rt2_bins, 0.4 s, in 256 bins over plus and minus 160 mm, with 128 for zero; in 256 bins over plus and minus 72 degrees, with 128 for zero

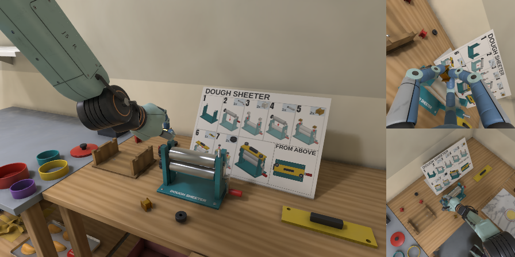R 525 -193 198, 86 -11 -50, 12 -91 40, 11, tips 0 -21 146, 2 2 144, -15 9 146. Base. Camera -35 -432 448, 89 25 -39, 26 -96 -2

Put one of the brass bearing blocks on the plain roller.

0 127 128 110 127 127 128 255 128 128 128 129 128 129 128 128 128 128 128 128
